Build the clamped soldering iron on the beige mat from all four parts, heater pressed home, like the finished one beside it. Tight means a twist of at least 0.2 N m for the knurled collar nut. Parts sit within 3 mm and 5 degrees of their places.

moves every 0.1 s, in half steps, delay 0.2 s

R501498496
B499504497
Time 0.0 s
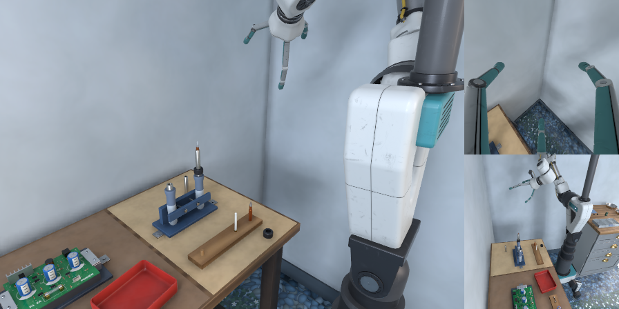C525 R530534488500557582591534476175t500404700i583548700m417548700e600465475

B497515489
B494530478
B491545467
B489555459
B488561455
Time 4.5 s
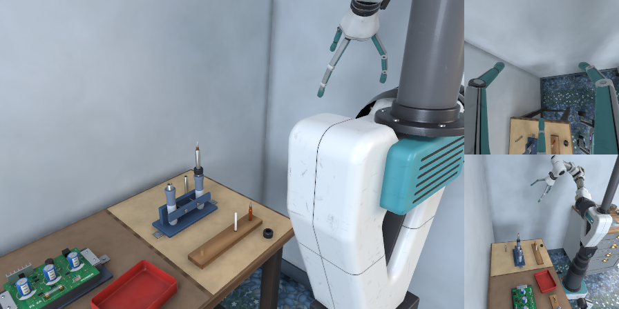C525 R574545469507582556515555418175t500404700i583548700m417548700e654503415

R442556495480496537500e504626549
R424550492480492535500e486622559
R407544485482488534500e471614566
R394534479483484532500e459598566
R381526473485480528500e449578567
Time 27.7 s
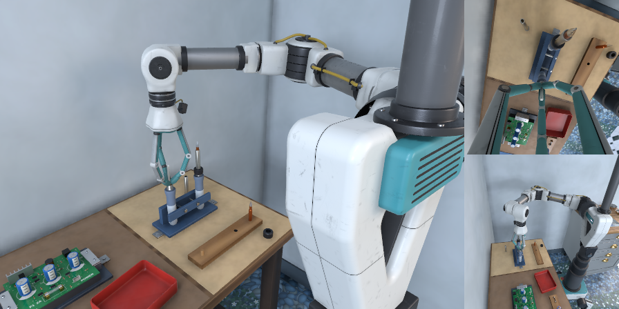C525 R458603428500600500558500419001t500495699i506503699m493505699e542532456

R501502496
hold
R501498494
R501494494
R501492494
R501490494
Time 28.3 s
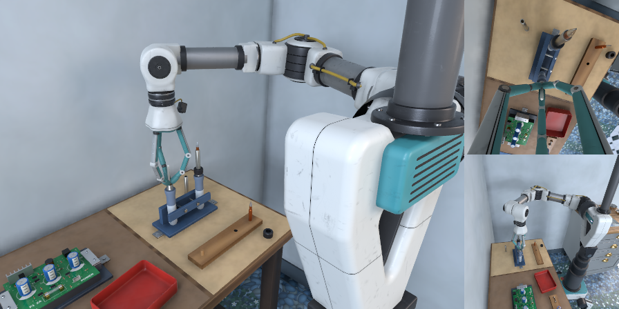C525 R458603428500600500558500419001t500494699i506503699m493505699e543531456

hold
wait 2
Rt500506498i493496497m507496497
R501492496500498500500t500501500i499500500m501500500
Rt500499500i501501500m499500500
R501492496500500500500t500499500i501501500m499501500
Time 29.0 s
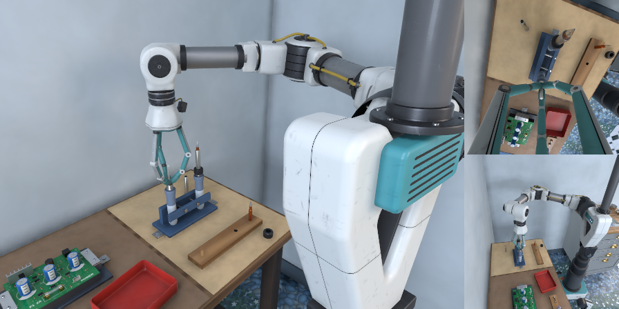C525 R459602428500600500558500419002t500493700i506503700m493505700e543531456

R501480496t500499499i502501499m498501499
R500464498t500498500i502501500m497502500
R500430498t500492499i507504500m493504500
R507408495t500488499i510506500m491505500
R541414486t500491499i508505500m494503500
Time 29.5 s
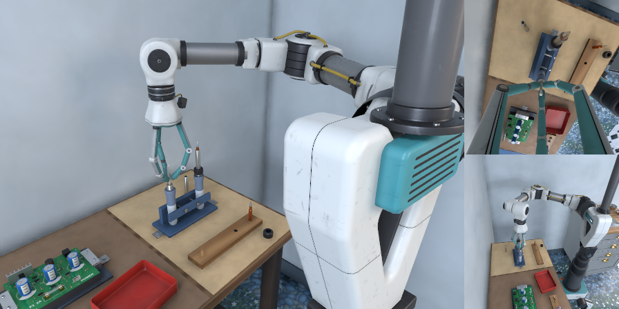C525 R459597428500600500558500419012t500488700i510505699m488507700e543529456

R580438479
R615476476
R630502483
R633528489
R630544497
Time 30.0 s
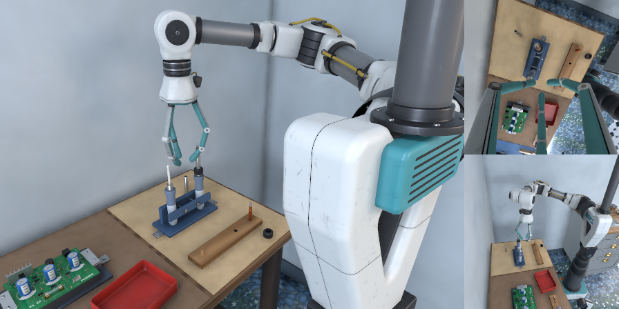C525 R474586424499600501558501419028t500479699i518510699m483510700e555524459

R625558506
R619566513
R611574518e622542510
R598576520e613538502
R578572519
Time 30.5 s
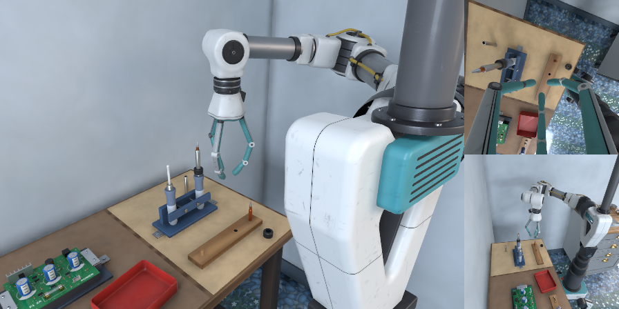C525 R500598426499600500558500419028t500479699i518510699m483510700e580531463

R556566517
R531552509
R513538504
R504522499
hold
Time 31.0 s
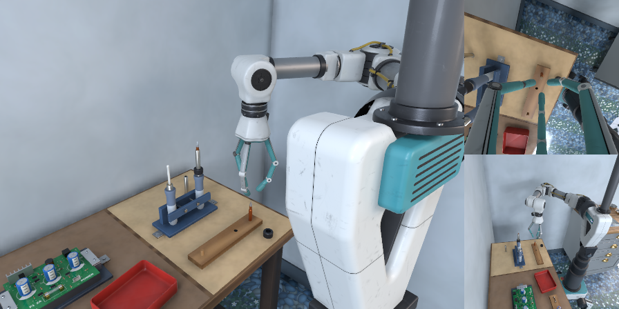C525 R511611429500600500558500419028t500479699i518510699m483510700e593537462

hold
hold
hold
R498512498
R498528500
R500552502
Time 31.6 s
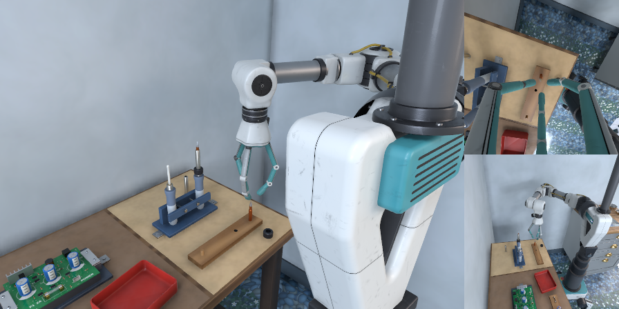C525 R511612429500600500558500419028t500479699i518510699m483510700e593538462

R500566502
R500568500
R500562498
R498546498
R501532496
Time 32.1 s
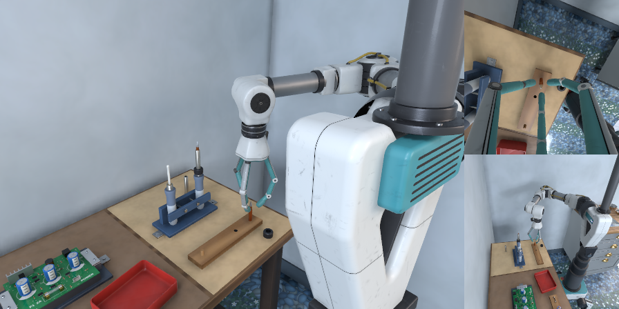C525 R511625429500600500558500419028t500479699i518510699m483510700e593544462

hold
R501506496
hold
hold
hold
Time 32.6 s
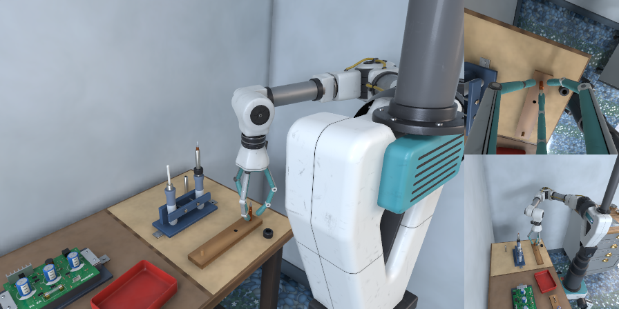C525 R512629429500600500558500419028t500479699i518510699m483510700e593546462

Rt500504500i496498500m504497500
hold
Rt500504500i496498500m504497500
Rt500504500i496498500m505498500
Ri496498500m505498500
Rt500504500i496498500m505498500
Rt500504500i496498500m504497500
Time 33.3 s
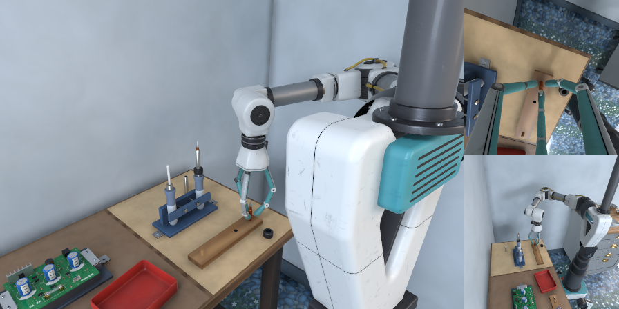C525 R512629429500600500558500419015t500485699i512507699m489506700e593546462

Rt500504500i496498500m504497500
Rt500504500i496498500m505497500
Rt500502499i496498498m504498498
Rt500506498i491495496m509495496
Rt500507497i489494495m510494495
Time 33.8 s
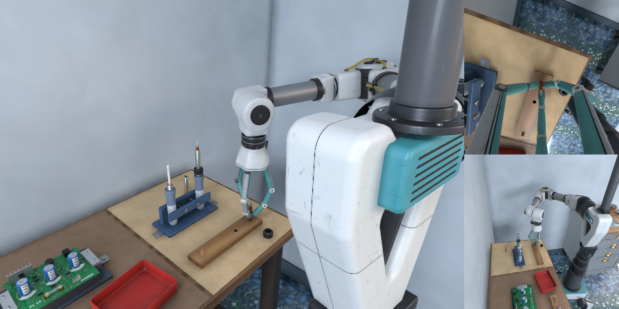C525 R512629429500600500558500419007t500489700i509505700m493504701e593546462

R498490498t500508497i491494496e506488501
R498476498m508494496
R491454494t500505499i495495498m505496498
R476430486
R451410478
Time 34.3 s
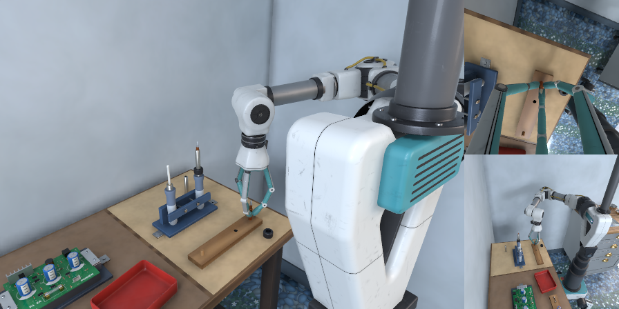C525 R511627429500600500558500419005t500489699i507505699m495504699e592544462

R428402472t500506498m504496498
R412400469
R401402472
R396404477
R393406483i495494498e403450486
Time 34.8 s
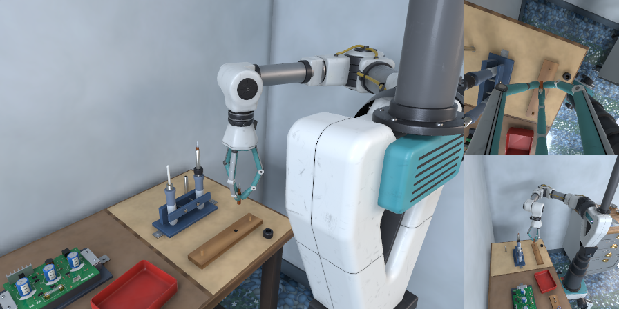C525 R499610426500600500558500419005t500489699i508505699m494503699e577536463

R392408489
R392410493
R391416498
R392420505
R401436510
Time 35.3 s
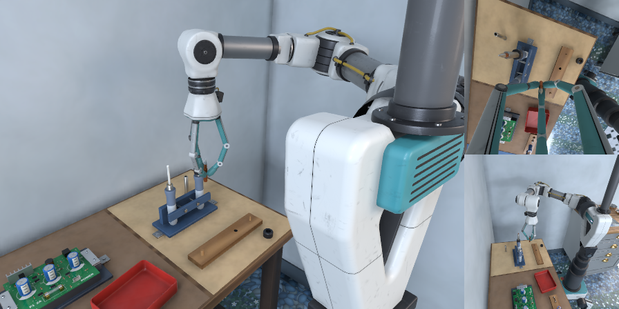C525 R478591424501600500558500419005t500489699i508504700m494503699e555526459

R413454512i494494497
R438480510m505495498
R463502506t500507497
R486512502
Ri493494496
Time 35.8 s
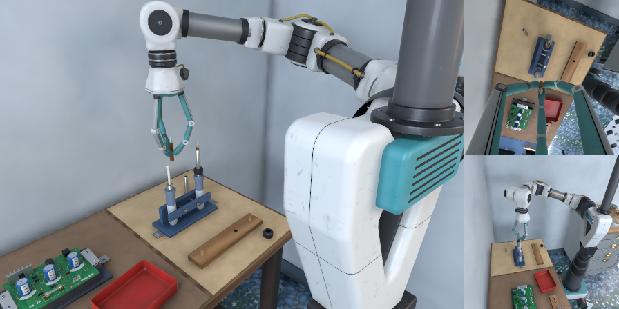C525 R459581427501600500559499419005t500488699i508504699m494503699e542521454

R500504498i493493496m506495497
hold
hold
hold
R499500496500500498500
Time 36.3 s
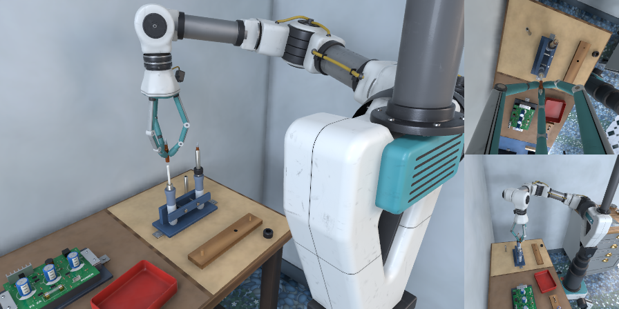C525 R458583427500600500559500419005t500488699i508504699m495503699e542522454

R499502496t500508497
R499506494i492493496m506494497
R499508496
R501510496
R501512496
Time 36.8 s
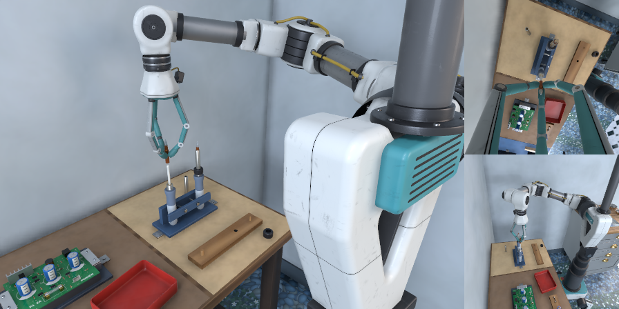C525 R458584427501600500558499419005t500488699i508504699m495503699e541523454

R501512496
R500512498
R500510498
R500510498
R499510496
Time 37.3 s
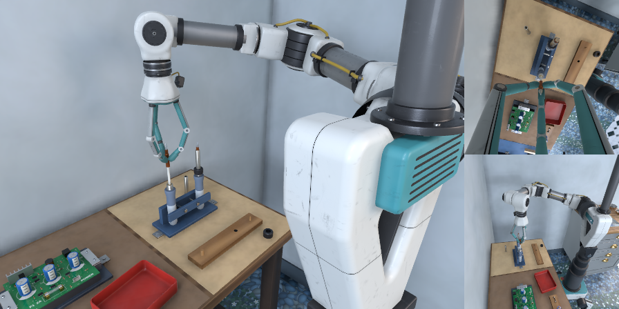C525 R458587427501600500558499419005t500488699i508504699m494503699e541524454

R499512496
R499512496
R500512498
R500512498
R500512498
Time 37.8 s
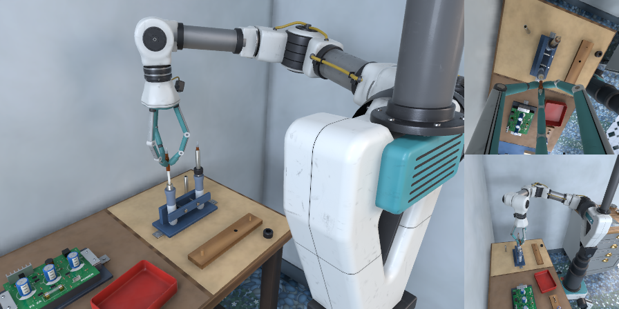C525 R458589427501600500559499419005t500488699i508504699m494503699e541525454

R500512498
R500512498
R500510498
R498510498
hold
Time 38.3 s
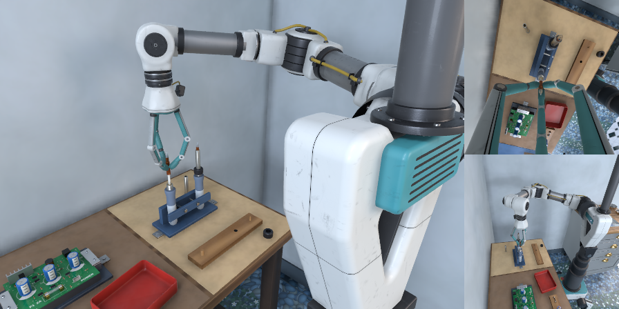C525 R458592427501600500559499419005t500488699i508504699m494503699e542527455

Ri493492497m505495498
R500500498
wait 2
Rt500504499i496496499m503497499
Rt500501500i501500500m501500500
Rt500499500i501500500m499500500
R501498496t500498500i502501500m498501500
R501484496t500498500
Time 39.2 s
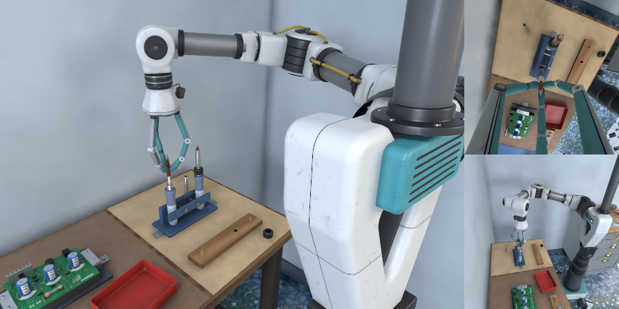C525 R458593427501600500559499419007t500488699i509505699m494504700e542527455

R499464496t500497500i502501500m498501500
R496432499500498500500t500491500i508505500m489506500
R491414507500492498500i508505500m489507500
R474430536500480500500t500496501
R458466570500466500500i503502500
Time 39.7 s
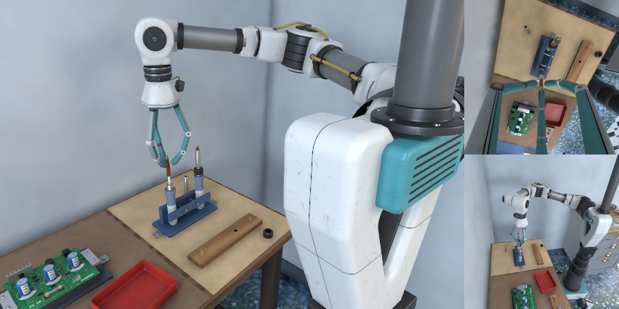C525 R458585427501600500559499420026t500478699i516509699m484509700e541523454

R456512598500456500500
R466542610500452500500
R487566607502452500500
R504578600502452500500
R521586595502450502500
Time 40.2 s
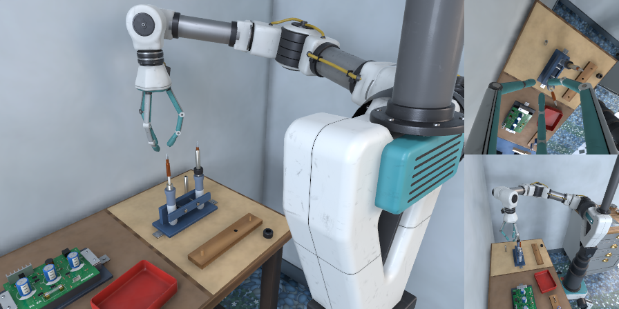C525 R451586446501600499579499439031t500478700i519511699m481511700e539525453

R533592586502450502500
R542592576502452502500
R546590564502456500500
R541582547500462500500
R533572532500468500500
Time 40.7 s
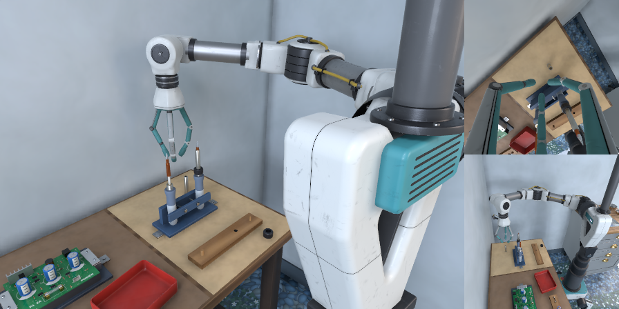C525 R458605463500600500595500469031t500478700i519511699m481511700e547535458

R521554518500478500500
R509538506
R502520500
hold
hold
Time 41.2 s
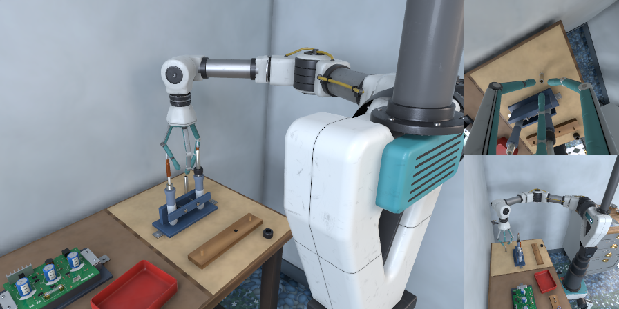C525 R463616468500600500599500484031t500478700i519511699m481511700e551541459

hold
R501498496
hold
R500504498
R500516500
R500536500
R500554498
R500560498
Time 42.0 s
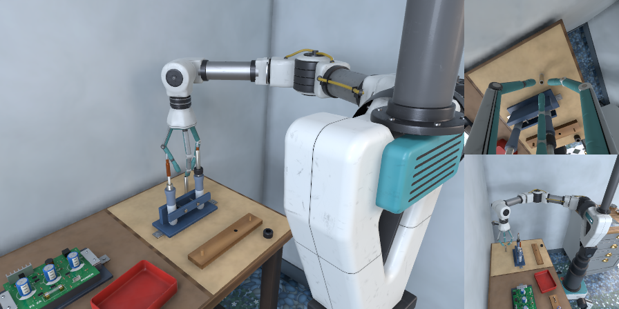C525 R463618468500600500599500484031t500478700i519511699m481511700e551542459

R500556498502500502500
R500546498
R500532498
R501522496
hold
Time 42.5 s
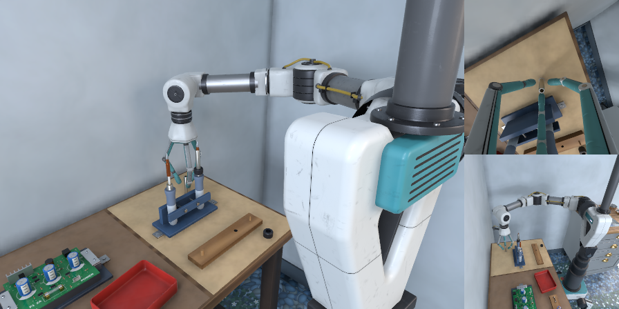C525 R463630468500600501599500484031t500478700i519511699m481511700e551548459

hold
hold
hold
R500496500t500506500i496498500m505497500
hold
Rt500506500i496498500m505497500
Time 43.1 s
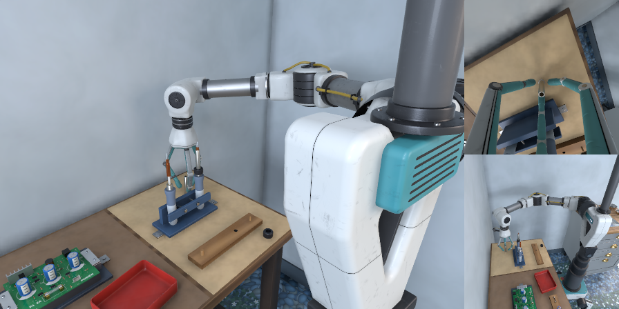C525 R463632468500600501599501484031t500479700i519511699m481511700e551548459

Rt500506500i496498500m505497500
R500498498t500506500i496498500m505497500
Rt500506500i496498500m505497500
Rt500506500i496498500m505497500
Rt500501500i499500500m501499500
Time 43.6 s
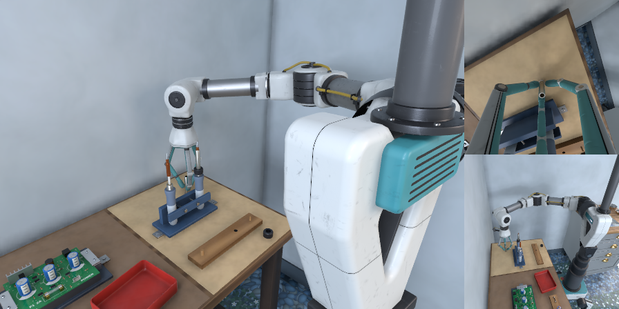C525 R463632469500600501599501484012t500490700i513507699m490506700e551548459

Rt500505498i494496498m506496497
R500496498t500508496i489493495m512493494
R498484498m511494495
R497466495
R492436485m510496496
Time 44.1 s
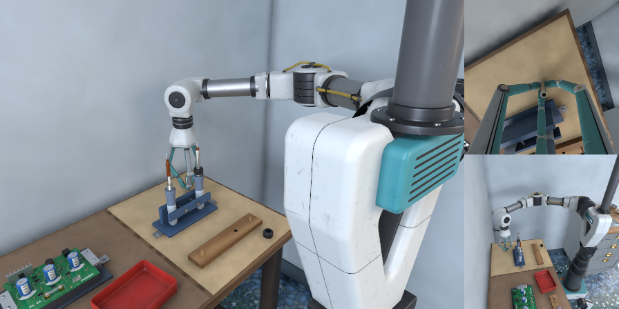C525 R463632469500600501599501484007t500492699i512507699m492504699e551548459

R487410469
R479390454e483444495
R475380441
R476376433498500498500
R479378428
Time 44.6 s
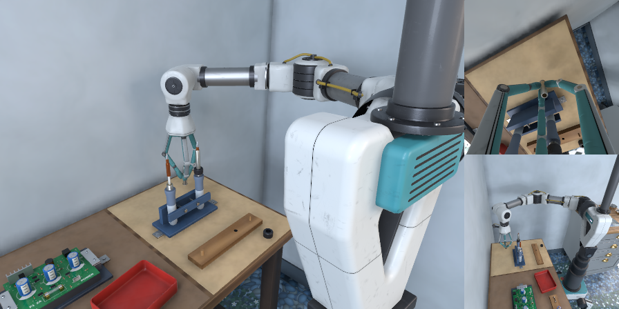C525 R460617464499600501599501484007t500493699i512506699m492505699e549539458

R484378422
R487380419
R494382414
R498388411
R505396408i489495496m511496496
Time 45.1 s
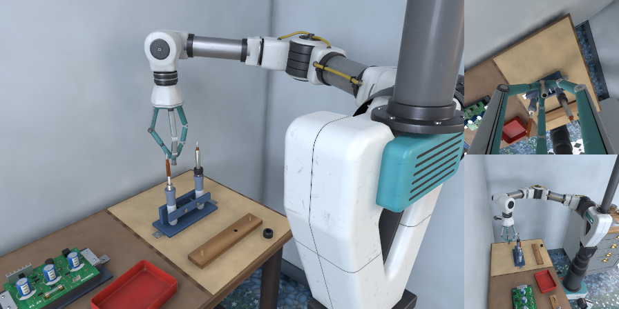C525 R456592450500600500599500484007t500493699i512506699m492505699e544527456

R509408406
R516432415
R518460426
R514490450
R506508473
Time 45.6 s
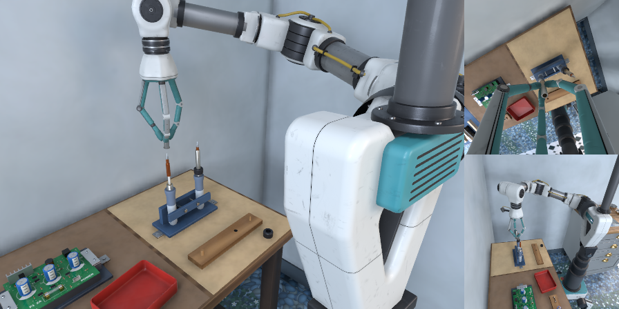C525 R457574432500600500599500484007t500493699i512507699m492505699e541518453

R502512488
R501508496
hold
hold
hold
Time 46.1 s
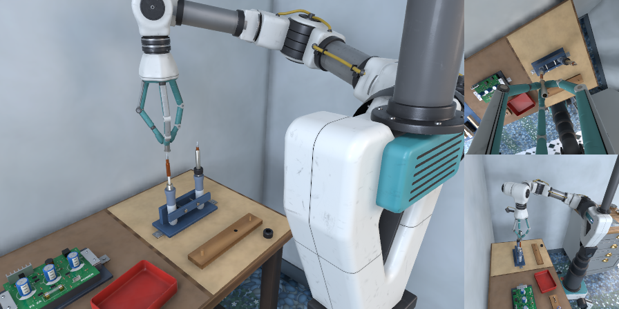C525 R459575427500600500599500484007t500493699i512507699m492505699e541519453

R496500497500500498500
R492500497503500494500
R491504494503500492500t500505498i488495495m511497496
R493508495
R497512495
R500512498
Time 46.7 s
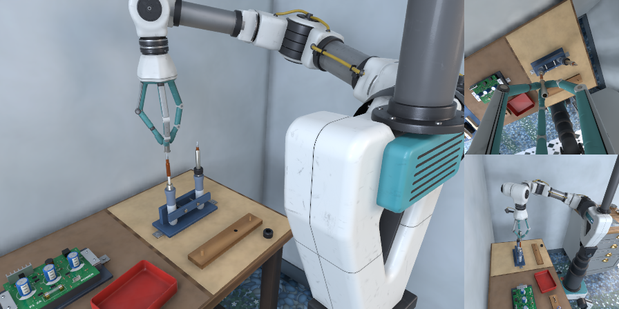C525 R458575427503600501599497484008t500493699i512507699m492505699e539519452

R500512498
R500512498
R499514496
R499514496
R499512496
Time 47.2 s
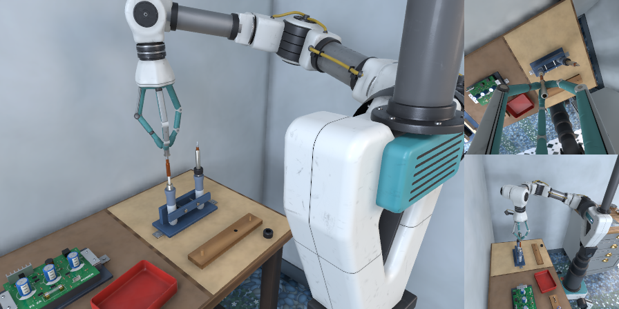C525 R458578427504600501599496484008t500493699i511507699m492505699e538520452

R500512498
R500512498
R500514498
R501514496
R501512496
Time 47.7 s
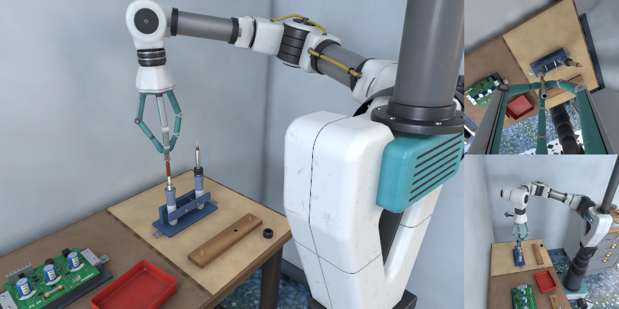C525 R458581427504600501599496484008t500493699i511507699m492505699e539522453

R501512496
R498512498
R498510498
hold
hold
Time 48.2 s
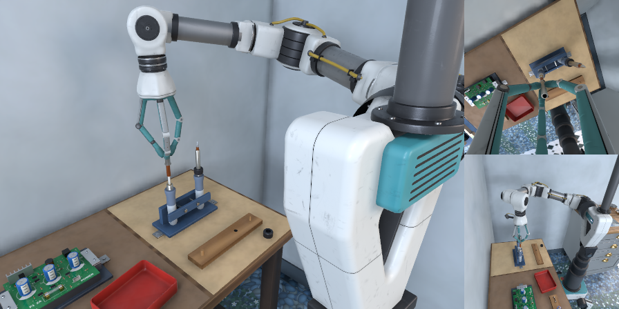C525 R458584427504600501599496484008t500493699i511507699m492505699e539524453

hold
R501512496
R501526496t500504499m512496496
R501546496
R500554498
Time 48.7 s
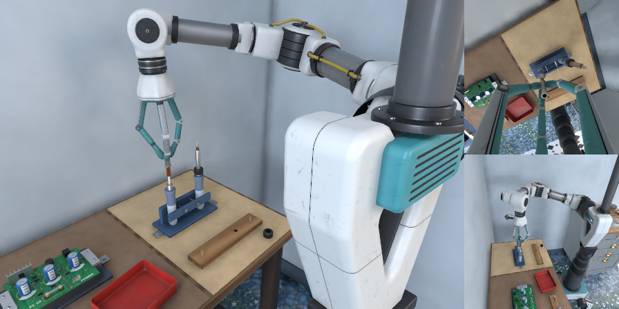C525 R458586427504600501599496484008t500493699i511507699m492505699e539525453

R500554498
R498546498
R501536496t500504499i490495496m510498496
R500524498t500503499i491496497m508498497
R500512498
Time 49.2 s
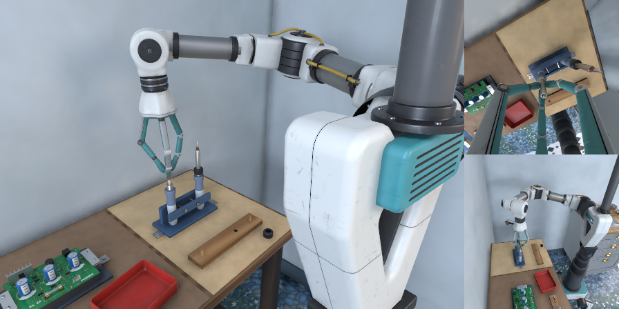C525 R458596427504600501599496484008t500492699i511507699m492505699e539530454

Ri490496496
hold
hold
Rt500501500i495498499m504499499
R499500496500498500500t500499500i500500501m501500500
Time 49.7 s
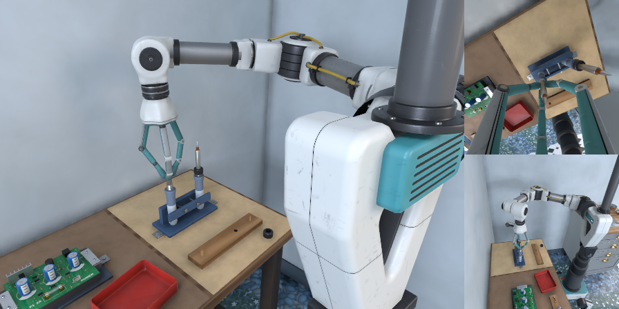C525 R458598427504600501599496484009t500492699i512507699m491506699e539531454

Ri501500500m499500500
R499498496500500500500t500498500i501501500m499501500
R500482498t500498500i501501499m498501500
R500460498t500497500i502501500m498502500
R500424498t500490500i507504500m493504500
R505396497t500485500i512507500m488506500e505446495
R526388500500494500500t500487500i510506500m489506500e524442502
